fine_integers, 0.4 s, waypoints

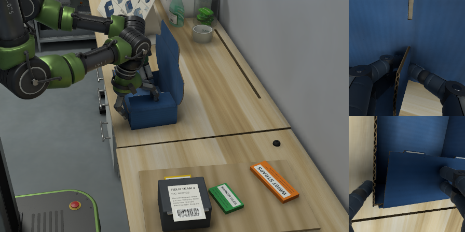R 398 -7 72, 36 19 -91, 88 27 40, 91, tips 0 -55 145, 12 53 146, -12 54 146. L 460 198 17, 24 -20 -95, -2 98 -21, 0, tips 0 8 141, 12 -6 143, -12 -6 145. Base. Camera 222 -1193 922, 19 78 -60, 98 -21 3
39775,-660,7163,17111,23553,5559,9144,0,-5512,14502,1151,5282,14638,-1152,5402,14634,46021,19765,1740,-702,28868,-2992,0,0,760,14103,1152,-590,14255,-1152,-555,14504,0,0,0

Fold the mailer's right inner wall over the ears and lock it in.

39869,44,5707,15904,24946,4051,7520,0,-5099,14588,1151,5012,14636,-1151,5228,14671,45713,19766,553,-680,28929,-2961,0,0,-1191,13056,1152,1189,13595,-1151,1332,13470,2,5,4
